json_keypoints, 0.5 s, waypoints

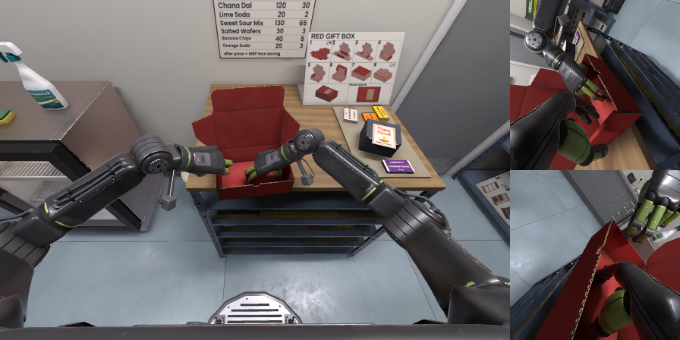R 509 -37 866, 20 4 -98, -9 100 2, 89, tips 13 -6 125, 21 100 125, 6 98 126, -10 41 63, -21 39 57. L 475 123 947, 47 9 -88, -16 99 2, 42, tips 13 -18 125, 21 -75 125, 1 -74 124, -10 -41 59, -22 -41 53. Base. Head 0 52. Camera 94 1 1437, 62 0 -78, -1 -100 0
{"right": {"points": [484.3, -41.0, 983.4, 513.5, -91.1, 864.9, 503.8, 17.9, 867.0], "thumb": [13.1, -5.6, 124.6], "index": [21.2, 99.8, 125.2], "middle": [6.5, 97.9, 125.6], "ring": [-9.5, 40.5, 63.4], "little": [-21.1, 39.4, 57.3]}, "left": {"points": [419.0, 112.2, 1052.4, 470.2, 153.9, 947.5, 480.0, 92.8, 946.3], "thumb": [12.7, -17.7, 125.0], "index": [20.7, -75.0, 125.2], "middle": [0.8, -74.2, 123.5], "ring": [-10.3, -41.3, 58.9], "little": [-22.1, -40.5, 53.4]}, "base": [0.0, 0.0, 0.000], "head": [-0.006, 0.901]}

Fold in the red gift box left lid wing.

{"right": {"points": [484.1, -45.3, 965.6, 511.8, -93.8, 846.7, 501.6, 12.5, 849.0], "thumb": [14.6, -2.7, 125.4], "index": [23.4, 98.6, 125.6], "middle": [6.5, 98.1, 125.6], "little": [-20.9, 39.4, 57.4]}, "left": {"points": [421.4, 154.0, 1073.2, 471.1, 184.0, 963.0, 495.0, 123.5, 977.5], "thumb": [14.6, -15.9, 124.4], "index": [24.0, -78.2, 125.6], "middle": [6.0, -77.2, 125.7], "ring": [-10.3, -40.3, 64.8], "little": [-21.9, -40.3, 57.6]}}
